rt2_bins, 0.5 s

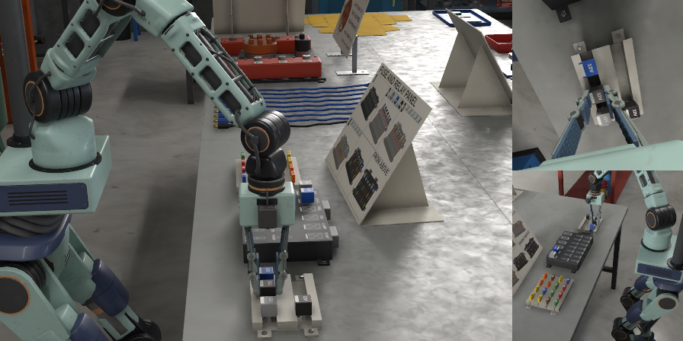R 437 -326 852, -1 1 -100, 100 -1 -1, 27. Base. Camera 387 -1618 1558, 2 93 -36, 100 -4 -3

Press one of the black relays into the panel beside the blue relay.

0 134 149 183 128 128 128 225 128 128 128
